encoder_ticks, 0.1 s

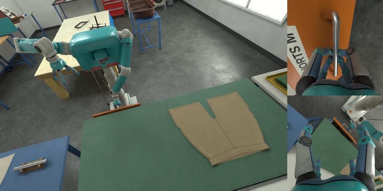R joints 120 53 -90 81 -57 97 142, 474 -175 687, 0 0 -100, 0 100 0, 126, tips 0 -73 123, 72 0 123, 0 72 123, -72 0 123. L joints 58 -8 -134 57 -165 66 7, 419 17 83, 78 -1 -62, -44 -71 -55, 1, tips 0 8 120, 6 0 118, 0 -7 118, -4 0 120. Torso joints 508. Base. Camera 1233 231 1190, -65 5 -76, 22 97 -12
3414,2646,1020,2965,1401,3148,3661,126,0,-73,123,72,0,123,0,72,123,-72,0,123,2708,1951,525,2700,167,2797,2128,1,0,8,120,6,0,118,0,-7,118,-4,0,120,508,0,0,2048

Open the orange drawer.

3415,2648,1020,2971,1401,3146,3665,126,0,-73,123,72,0,123,0,72,123,-72,0,123,2718,1955,530,2732,170,2819,2134,0,0,-10,108,-12,0,103,0,13,103,20,0,99,508,0,0,2048
